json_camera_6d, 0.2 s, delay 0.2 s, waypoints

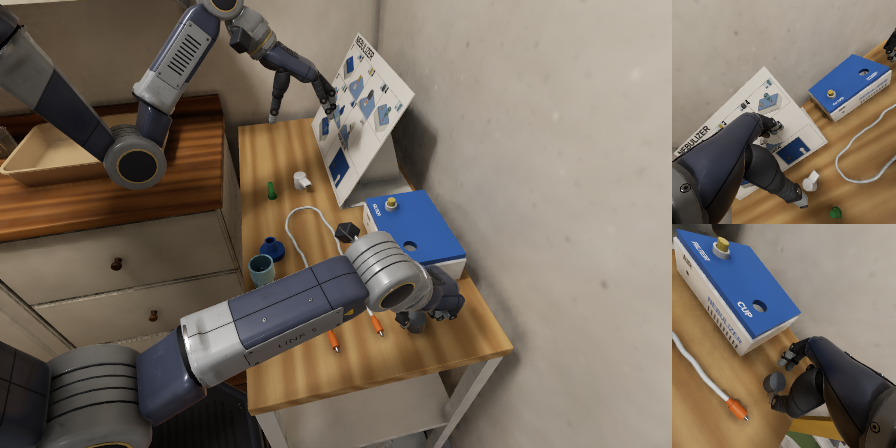R 136 147 580, 1 72 69, 82 -40 40, 43, tips 15 18 124, 24 76 126, 7 76 125, -10 41 66, -21 39 59. L -69 -220 704, 2 72 69, -98 13 -11, 96, tips 15 12 123, 21 -106 124, 4 -106 125, -13 -107 122, -28 -104 102. Base. Camera 549, -2 -72 -69
{"right": {"position": [0.136, 0.147, 0.580], "rotation": [-0.570, -0.561, 0.600, 0.822, -0.401, 0.405], "gripper": 0.043, "thumb": [0.015, 0.018, 0.124], "index": [0.024, 0.076, 0.126], "middle": [0.007, 0.076, 0.125], "ring": [-0.010, 0.041, 0.066], "little": [-0.021, 0.039, 0.059]}, "left": {"position": [-0.069, -0.220, 0.704], "rotation": [0.174, 0.682, -0.710, -0.985, 0.132, -0.115], "gripper": 0.096, "thumb": [0.015, 0.012, 0.123], "index": [0.021, -0.106, 0.124], "middle": [0.004, -0.106, 0.125], "ring": [-0.013, -0.107, 0.122], "little": [-0.028, -0.104, 0.102]}, "base": [0.000, 0.000, 0.000]}

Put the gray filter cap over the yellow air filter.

{"right": {"position": [0.136, 0.159, 0.592], "rotation": [-0.570, -0.561, 0.600, 0.821, -0.403, 0.404], "gripper": 0.043, "thumb": [0.015, 0.017, 0.124], "index": [0.024, 0.075, 0.126], "middle": [0.007, 0.076, 0.125], "ring": [-0.010, 0.041, 0.066], "little": [-0.021, 0.039, 0.060]}, "left": {"position": [-0.069, -0.220, 0.704], "rotation": [0.174, 0.682, -0.710, -0.985, 0.132, -0.115], "gripper": 0.096, "thumb": [0.015, 0.012, 0.123], "index": [0.021, -0.106, 0.124], "middle": [0.004, -0.106, 0.125], "ring": [-0.013, -0.107, 0.122], "little": [-0.028, -0.104, 0.102]}, "base": [0.000, 0.000, 0.000]}
